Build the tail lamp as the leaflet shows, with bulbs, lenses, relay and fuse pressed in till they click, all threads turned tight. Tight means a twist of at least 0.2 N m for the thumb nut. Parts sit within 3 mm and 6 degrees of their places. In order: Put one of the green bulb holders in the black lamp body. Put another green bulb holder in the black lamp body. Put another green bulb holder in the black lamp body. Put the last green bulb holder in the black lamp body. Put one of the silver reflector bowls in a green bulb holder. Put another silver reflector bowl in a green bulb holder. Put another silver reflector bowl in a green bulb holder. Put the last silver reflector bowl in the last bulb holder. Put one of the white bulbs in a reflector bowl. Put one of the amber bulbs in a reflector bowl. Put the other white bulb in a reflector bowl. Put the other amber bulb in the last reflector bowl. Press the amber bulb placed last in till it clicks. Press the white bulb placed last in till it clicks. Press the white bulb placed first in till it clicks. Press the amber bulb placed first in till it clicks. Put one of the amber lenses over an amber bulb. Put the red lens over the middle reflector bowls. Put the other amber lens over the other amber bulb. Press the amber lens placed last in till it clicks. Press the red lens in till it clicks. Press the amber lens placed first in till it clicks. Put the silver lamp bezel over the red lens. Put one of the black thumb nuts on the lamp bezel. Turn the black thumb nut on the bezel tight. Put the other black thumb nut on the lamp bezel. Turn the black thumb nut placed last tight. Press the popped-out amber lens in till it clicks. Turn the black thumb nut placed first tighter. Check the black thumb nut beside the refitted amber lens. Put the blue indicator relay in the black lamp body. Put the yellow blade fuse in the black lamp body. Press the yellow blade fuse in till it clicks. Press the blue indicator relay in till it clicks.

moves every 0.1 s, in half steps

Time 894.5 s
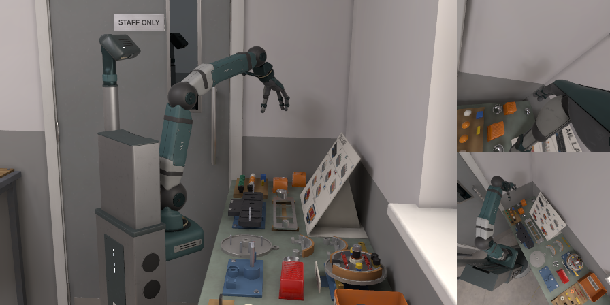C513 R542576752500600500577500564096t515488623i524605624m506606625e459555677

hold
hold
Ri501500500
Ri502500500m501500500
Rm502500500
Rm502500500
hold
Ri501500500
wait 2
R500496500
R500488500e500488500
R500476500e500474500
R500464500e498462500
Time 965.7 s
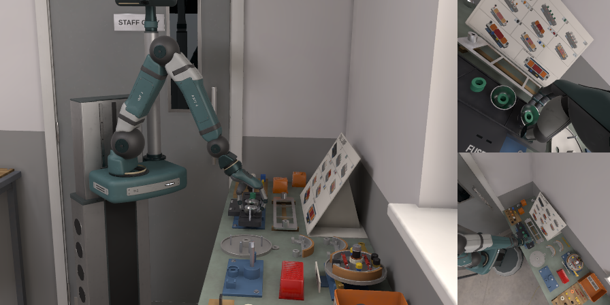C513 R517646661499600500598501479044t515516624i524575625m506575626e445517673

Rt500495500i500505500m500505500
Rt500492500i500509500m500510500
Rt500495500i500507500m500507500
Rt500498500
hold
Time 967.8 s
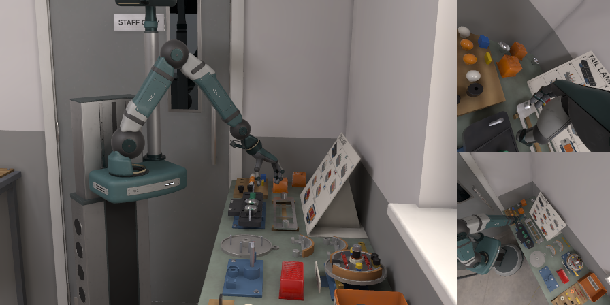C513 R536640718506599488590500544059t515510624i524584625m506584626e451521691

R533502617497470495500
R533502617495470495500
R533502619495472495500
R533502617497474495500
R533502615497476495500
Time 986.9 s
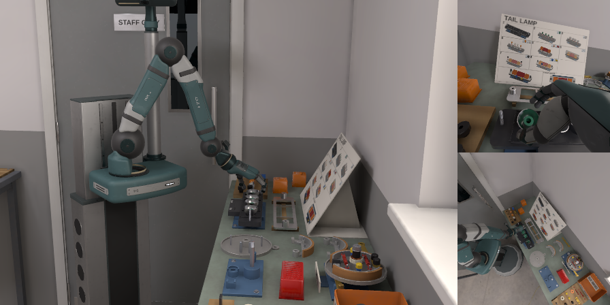C513 R521642706522586546590500457053t515513624i524581625m507581625e447518686

R502480525490484500500i500489500m500489500
R502488535488478502500t501510498i500495499m499495498
R503494545484474501500t500502500i500498500m500498500
R504498551482470501500t500509498i500495499m500495499
R503500553480468501500t499497501i500501501m500501501
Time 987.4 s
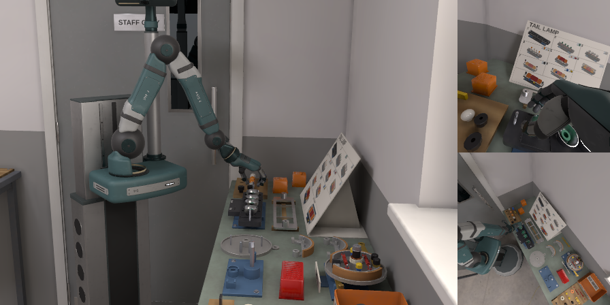C513 R521639714513591538597496476028t515526624i524569625m507569625e444517688

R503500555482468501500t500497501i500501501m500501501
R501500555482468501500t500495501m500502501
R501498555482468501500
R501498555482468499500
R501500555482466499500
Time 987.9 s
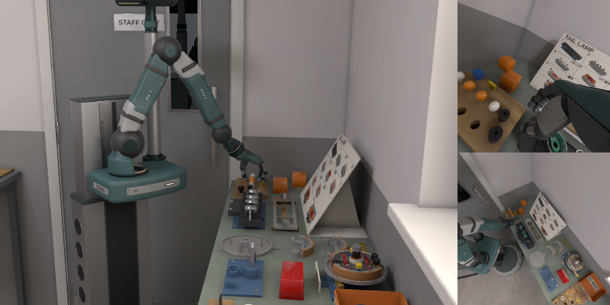C513 R522640727503597524600495506031t515524624i524570626m507570626e445518692

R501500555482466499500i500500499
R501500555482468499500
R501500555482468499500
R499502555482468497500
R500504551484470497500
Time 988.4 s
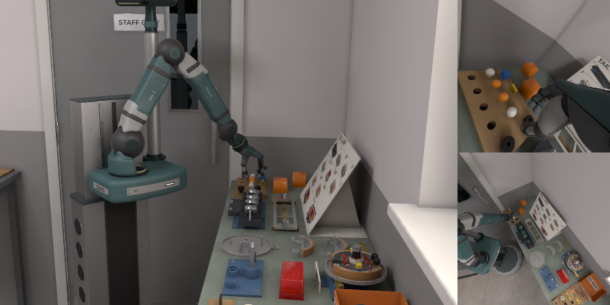C513 R522640741499600508593498536031t515524624i524570625m507570626e447520698

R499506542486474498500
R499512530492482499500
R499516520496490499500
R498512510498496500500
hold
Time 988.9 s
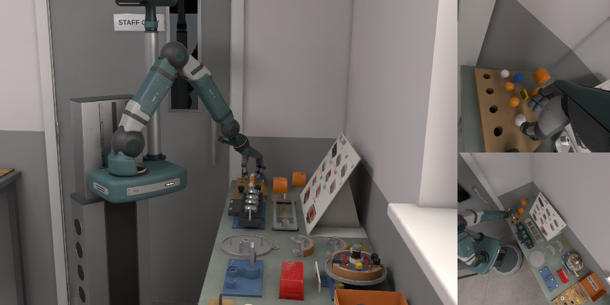C513 R522643747500600500587500549031t515524624i524570625m507570626e450522702

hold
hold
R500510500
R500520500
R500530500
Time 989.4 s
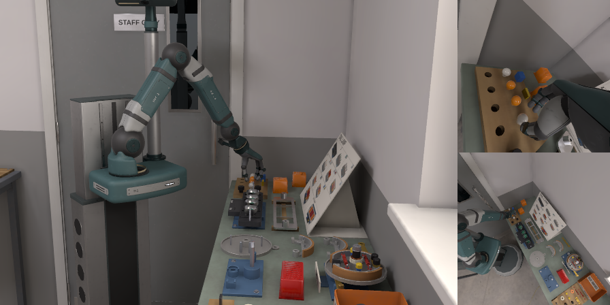C513 R522646747500600500587500549031t515524624i524570625m507570626e451523703

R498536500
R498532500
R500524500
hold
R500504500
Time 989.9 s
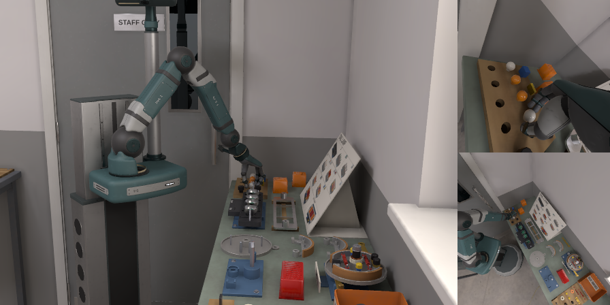C513 R522652747500600500587500549031t515524624i524570625m507570626e455526705

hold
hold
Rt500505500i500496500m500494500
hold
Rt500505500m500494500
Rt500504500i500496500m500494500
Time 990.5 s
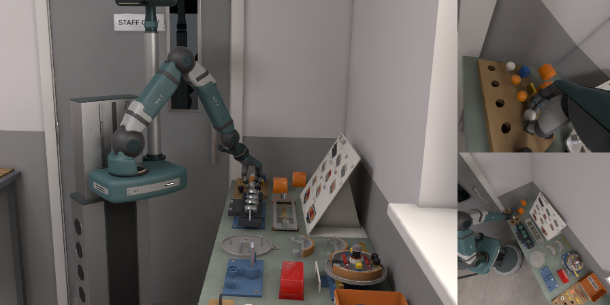C513 R522652747500600500587500549022t515528624i524566625m507564626e455527705

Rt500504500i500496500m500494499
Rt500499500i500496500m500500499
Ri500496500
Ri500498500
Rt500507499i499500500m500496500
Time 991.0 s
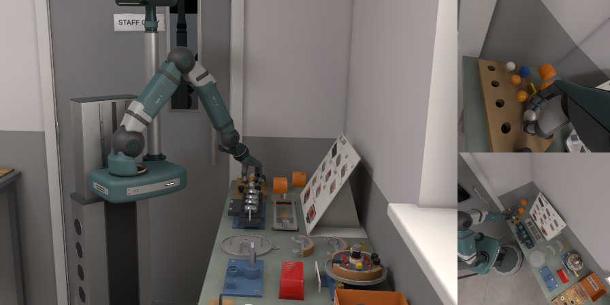C513 R522652747500600500587500549021t515526625i524562625m507563625e455526705

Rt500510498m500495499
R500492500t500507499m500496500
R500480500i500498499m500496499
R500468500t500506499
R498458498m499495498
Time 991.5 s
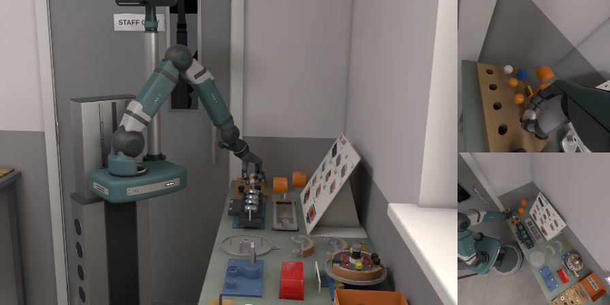C513 R522647747500600500587500549019t515529625i524563625m507562626e453525704

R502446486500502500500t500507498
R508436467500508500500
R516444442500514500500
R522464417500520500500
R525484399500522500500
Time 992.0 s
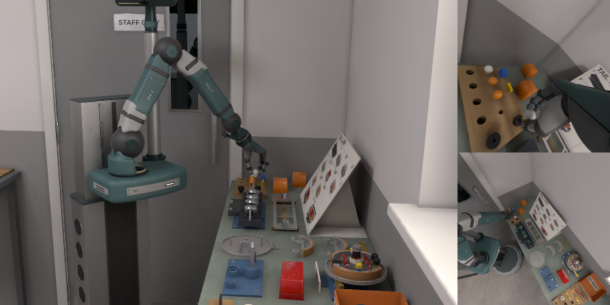C513 R525635734500600501592500539019t515529624i524563625m506562626e445518696

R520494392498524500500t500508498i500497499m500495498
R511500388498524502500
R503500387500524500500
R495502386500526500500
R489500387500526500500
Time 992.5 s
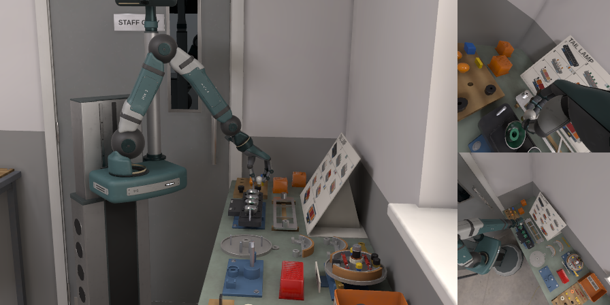C513 R526635706500600501598500518018t515529624i524563625m506562626e442516687

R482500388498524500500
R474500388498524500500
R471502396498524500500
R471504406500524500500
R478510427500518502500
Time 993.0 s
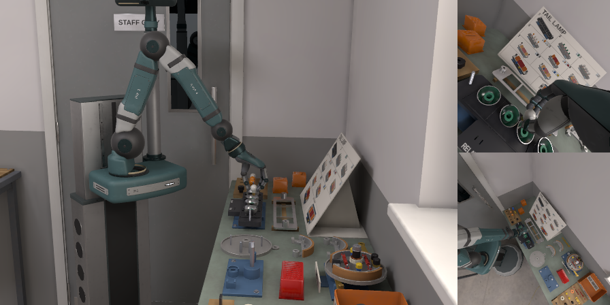C513 R520635681500600501600500497018t515529624i524563625m506562626e436514680

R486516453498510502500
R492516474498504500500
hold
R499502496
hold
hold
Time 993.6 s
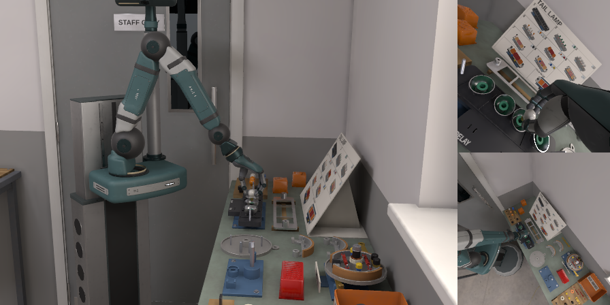C513 R518638677500600500600500494018t515529624i524563625m506562626e437514678

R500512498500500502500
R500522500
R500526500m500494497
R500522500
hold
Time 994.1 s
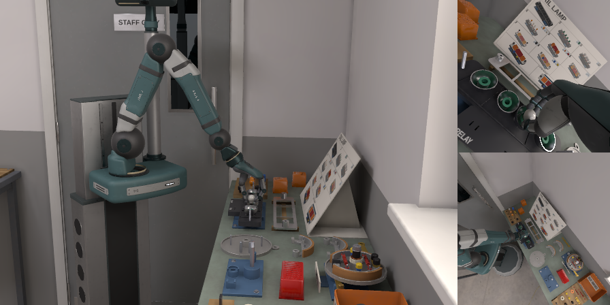C513 R518643677499600500600501494018t515529624i524562625m506561625e442515678

R500504500
hold
hold
Rt500507499i499498500m500496499
Rt500503500i500499500m500498500
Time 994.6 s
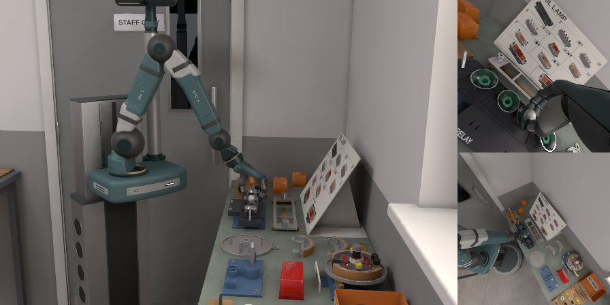C513 R518643677499600500600501494019t515529625i524563625m507562625e442516678

Rt500499500i500501500m500501500
Rt500497500i500503500m500503500
Rt500495500i500505500m500505500
Rt500495500i500506500m500508500
Rt500494500i500507501m500508500
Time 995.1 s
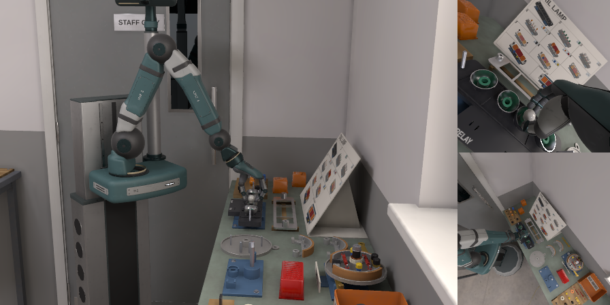C513 R519643677500600500600500494027t515526624i524568625m507567625e442516678

Rm500507500
R498500500t500495500i500501500m500505500
R498488500m500501500
R500472502t500501500m500498500
R501458516500496500500t500502500i500499500
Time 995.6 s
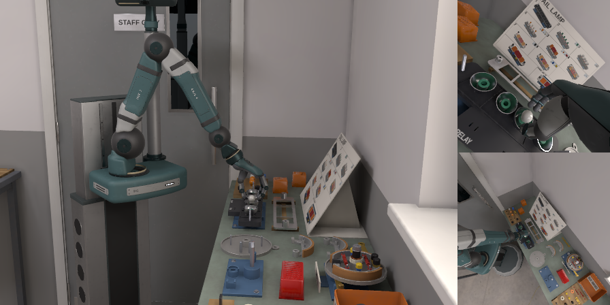C513 R518639677499600500600501494034t515522624i524570625m507572625e440515678

R502452537500490500500m500498500
R505466568500482500500
R505486592500476500500t500501500
R506502607500474500500
R506508610500472500500
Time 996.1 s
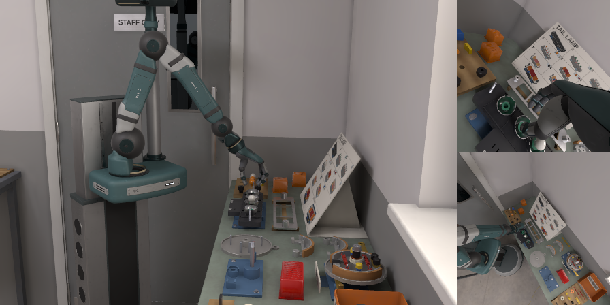C513 R520634697499600499599501513032t515524624i524570625m507570625e435513682

R505512612502472500500
R505512614502474500500
R505512614502474500500
R503512616502474498500
R503512614502476498500
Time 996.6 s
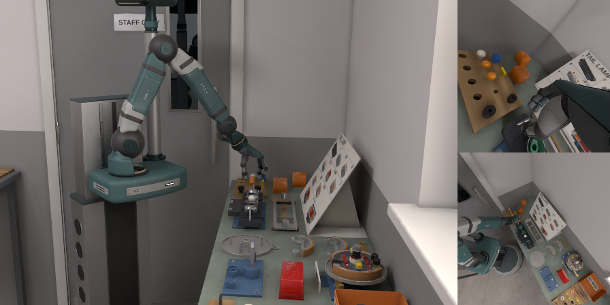C513 R521637725500600499593500536031t515524624i524570625m507570625e442516691

R503512614502478500500
R503512614502478500500
R504512612502478498500
R503512604502482498500
R501514589502484500500
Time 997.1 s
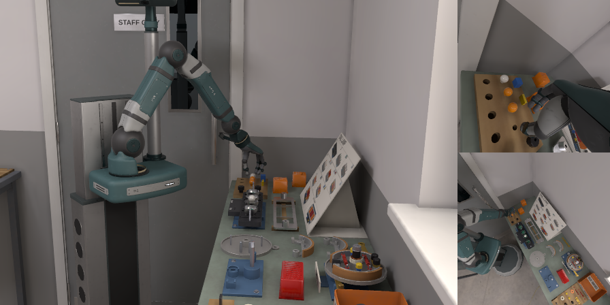C513 R523640752500600500585500552031t515524624i524570625m507570625e449521702

R500518563500490500500
R498520534500494500500
R499514516
R499506506
hold
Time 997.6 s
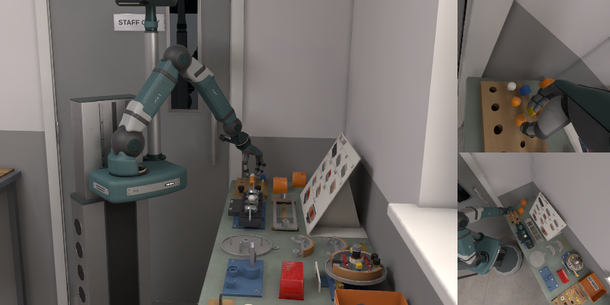C513 R523643758500600500583501555031t515524624i524570625m507570625e452525707

R498500500
hold
R500508500
R500518500
R500528500
R500536500
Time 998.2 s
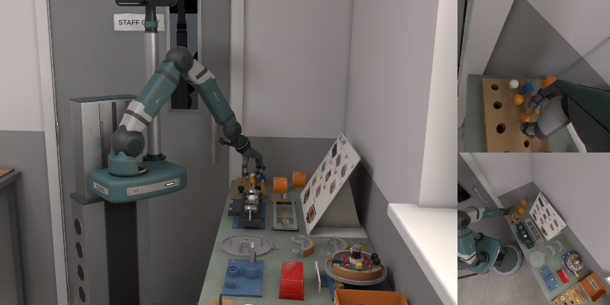C513 R523648758500600500583501555031t515524624i524570625m507570625e454526708

R498532500
R500524500
R500512500
R500504500
hold
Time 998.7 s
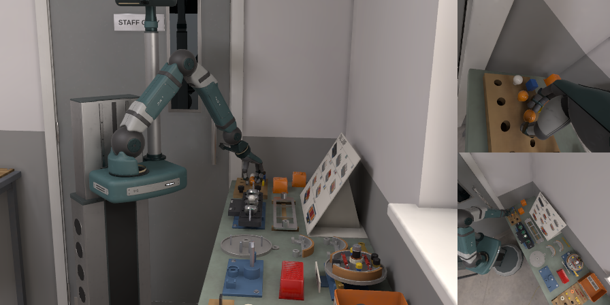C513 R523652759500600500583500555031t515524624i524570625m507570625e456529710

hold
hold
Rt500505500i500495500m500496500
hold
Ri500495500m500496500
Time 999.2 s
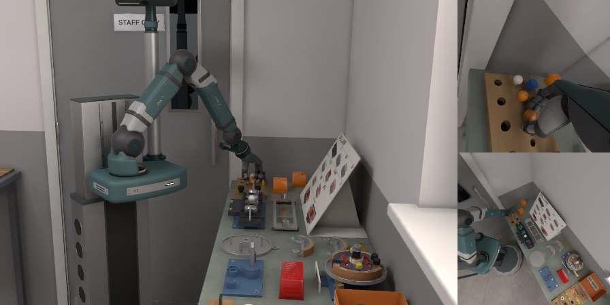C513 R523652759500600500583500555024t515528624i524565625m506567625e456529710

Rt500504500i500495500m500496500
Rt500504500i500495500m500496500
Rt500499500i500499500m500496500
Rt500501500i500499500m499500500
Rt500505498i499497499m500499499
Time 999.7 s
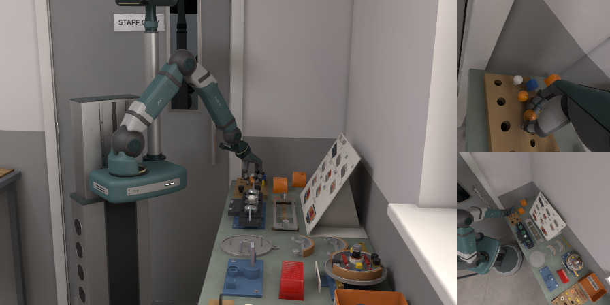C513 R523652759500600500583500555021t515528625i524563626m506564625e456529710

Rt501509498i499496499m500499499
Rm500498499
R500494500
R500482500m500497499
R501470496
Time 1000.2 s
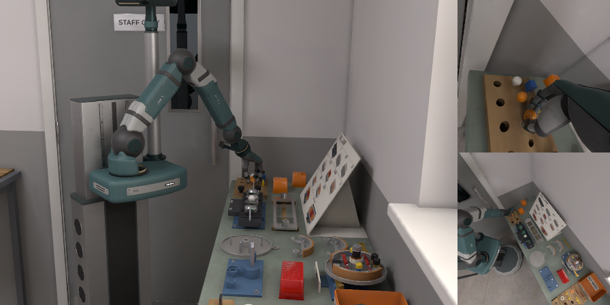C513 R523650759500600500583500555019t515530624i524563626m506564625e456528709

R502460488500502498500i500495498
R507460469500506500500
R516466440500514500500
R523476413500520500500t501508498i499496499
R525482397500522500500
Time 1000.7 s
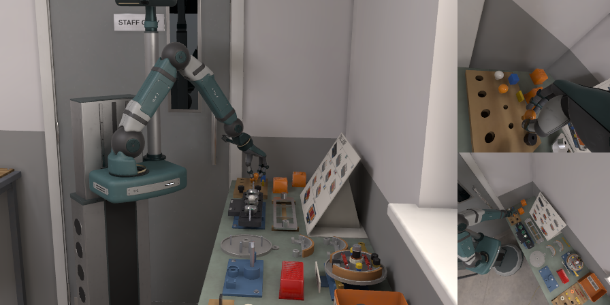C513 R526641745500600500589500546019t515530624i524562625m506564625e451523702

R526482393500524500500
R523480388500524500500
R517482385498524500500
R511480384498524500500
R505480383498524500500
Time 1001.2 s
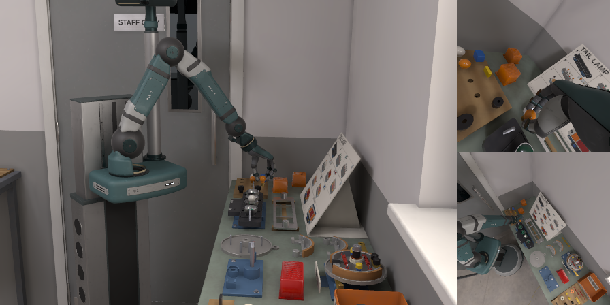C513 R530636717500600500597500526019t515530624i524562625m506564625e447519691

R499482384500526500500
R493482383500526500500
R485480384498526500500
R479480385498526502500
R472480386498526502500
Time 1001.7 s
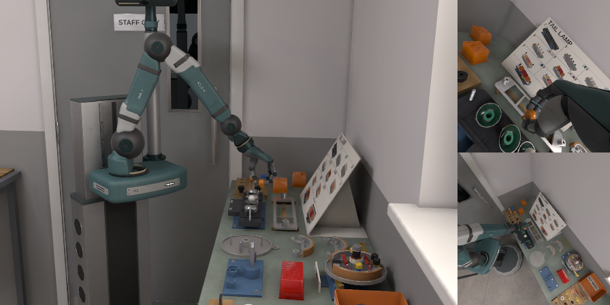C513 R527632688500600501600500503019t515530624i524562625m506564625e439515682

R466484387498526500500
R462488390498528500500
R461500396500526500500
R466522411498522502500
R475538433498516502500
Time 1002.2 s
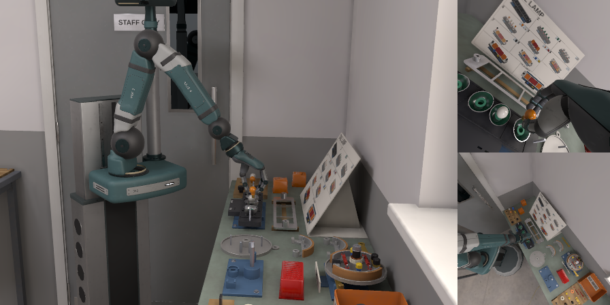C513 R518632664500600500598500481019t515530624i524562625m506564625e432512676

R486540461
R493530483500504500500
R497516493
hold
hold
R500500498
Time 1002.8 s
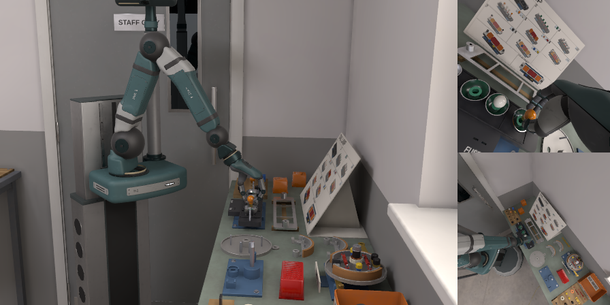C513 R517638661500600500598500478019t515530624i524562625m506564625e437514674

hold
hold
R500502500502502502500
R500504500503504505500
R500510500503504507500
R500518500503502507500
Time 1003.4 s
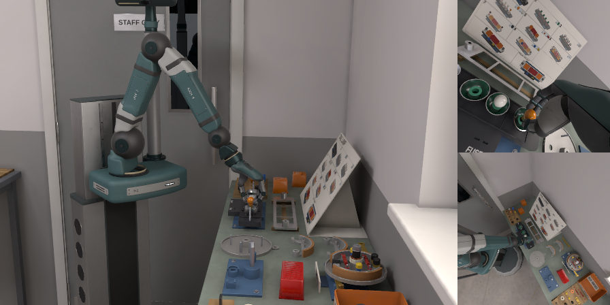C513 R517639661496600502597504476019t515530624i524562625m506564625e438514674

R500522500
R500520500
R500512500
R500506500
hold
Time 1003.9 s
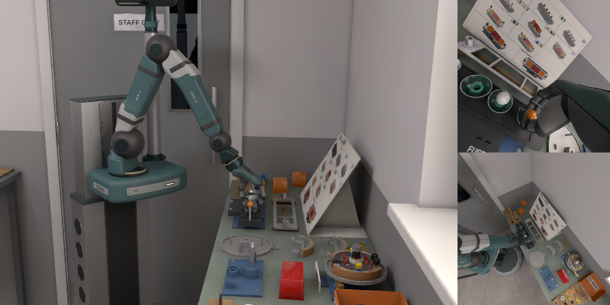C513 R517643661495600503597505476018t515530624i524562625m506564625e442516673

hold
Rt501506498i499496499
Rt500503500i500498500m500499500
Rt500499500i500501500m500501500
Rt500497500i500503500m500503500
Rt500495500i500505500m500505500
Rm500505500
Ri500503500
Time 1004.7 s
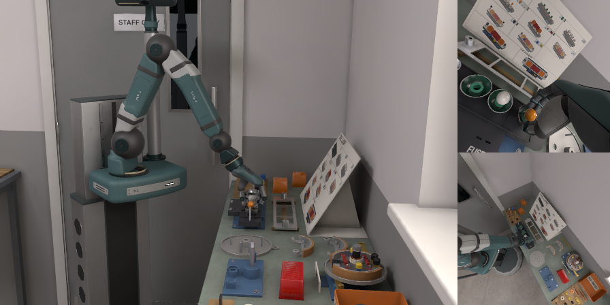C513 R517643661495600503597505476027t515525624i524566625m506568625e442516673

Ri500502500
Ri500502500m500502500
R500488500i500501500
R500472500
R499458516500496500500i500501500m500500501
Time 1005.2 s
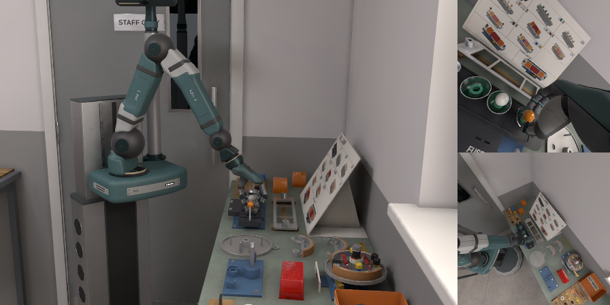C513 R517640661495600503597505476030t515524624i524568625m506570625e440515674

R502450539500490498500
R505464570500482498500
R506484594500474500500
R508500609500470500500
R509504615500470498500
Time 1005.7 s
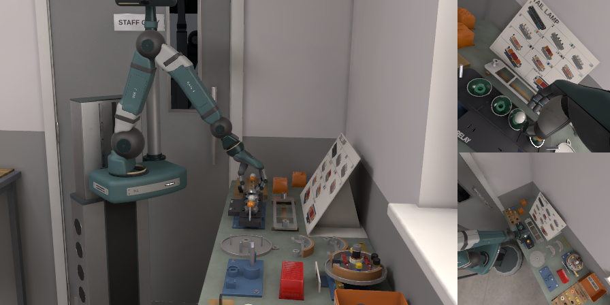C513 R518633679496600501600504494031t515524624i524569625m506570625e434513679

R506506619500470498500
R506508619500470498500
R508510619500470498500
R506508621500472498500
R506508621502472498500
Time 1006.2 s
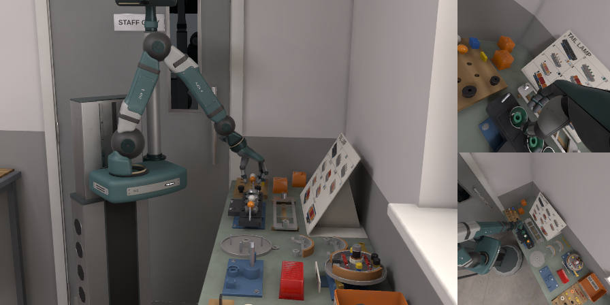C513 R520635707497600500598503520031t515524624i524569625m506570626e438514686

R504508620502472498500
R506508619500474500500
R506508619500474498500
R504508618502476498500
R504508618502478498500
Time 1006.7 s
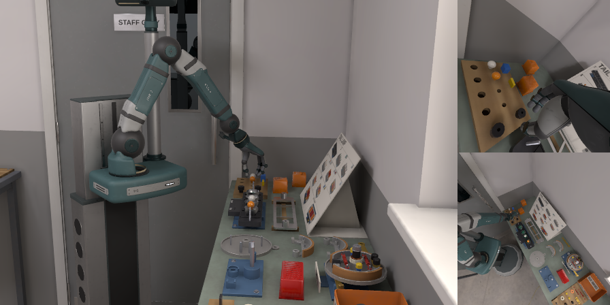C513 R522637737498600499590502543031t515524624i524569625m506570626e445518696

R504510618502478498500
R504510618502478498500
R505508616502480498500
R503508614502482498500
R503510606502484498500
